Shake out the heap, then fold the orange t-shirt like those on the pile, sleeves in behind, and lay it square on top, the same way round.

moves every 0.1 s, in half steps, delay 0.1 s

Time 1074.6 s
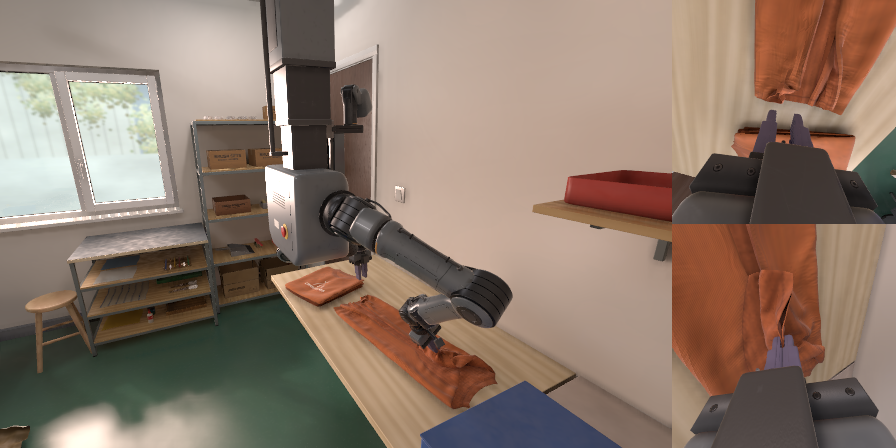C516 R581686491547583530570444545004e573589402 L526667594508600505416509446022e443634602

R487510494514498477500e474554507
R487514494515500474500e472564515
R487518494517500473500e470568523
R488518496514500477500
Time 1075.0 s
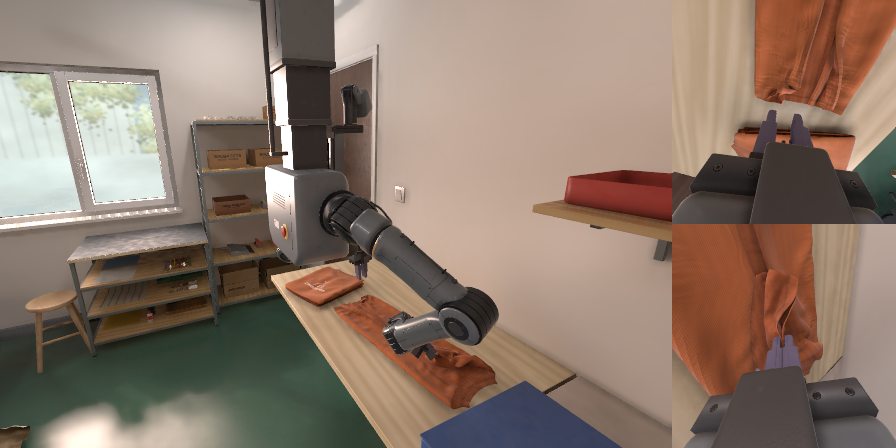C516 R578689489559571538560429538004e568599402 L526667594508600505416509446022e443634602

R492514498510500482500
hold
R500502500502500496500
hold
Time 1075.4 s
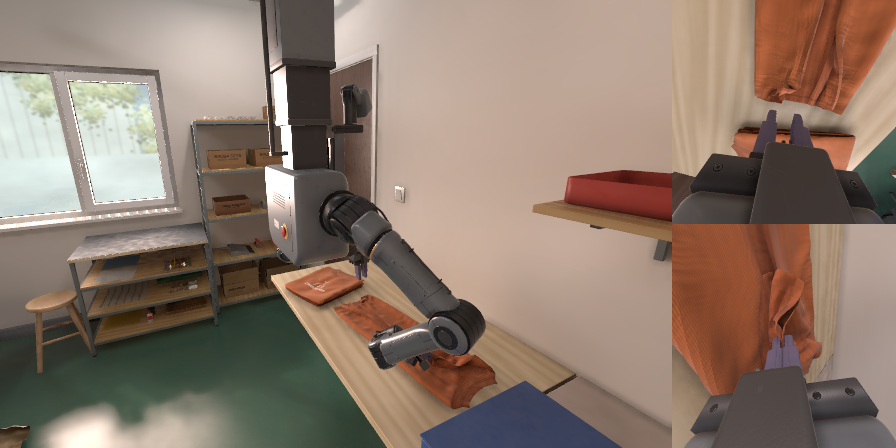C516 R576691489566562542552422534004e563608406 L526667595508600505416509446022e443634602

hold
hold
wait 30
R494500499
R490500495e489506493
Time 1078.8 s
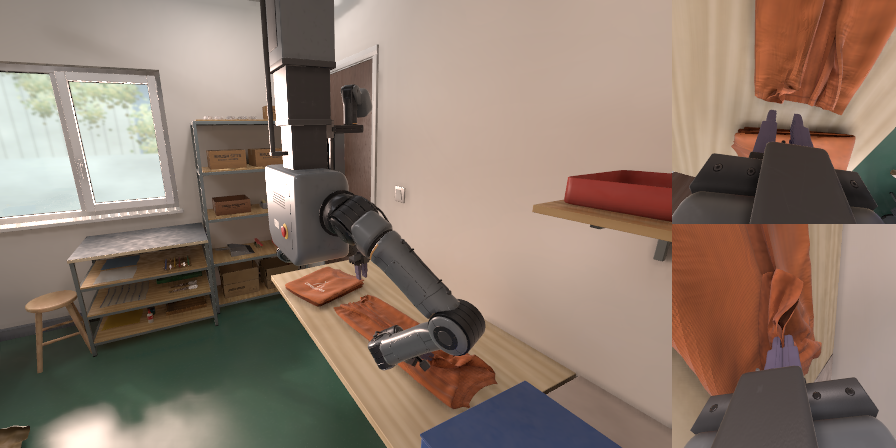C516 R577691489566562543552421534004e563608406 L526667594508600505416509446022e443634602

R482500490e478510488
R478502488e478510488
R476502487
R477500489
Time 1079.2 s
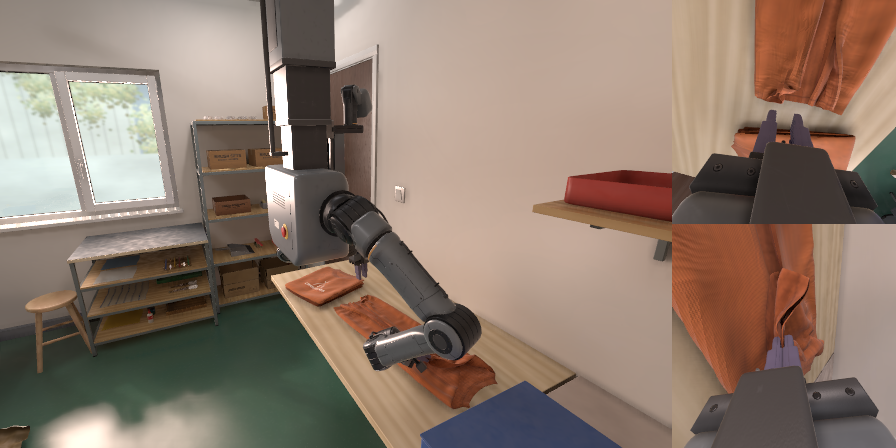C516 R573692487566562543552421534004e560610404 L526667594508600505416509446022e443634602

R480500491e479508489
R486502492e478506488
hold
hold
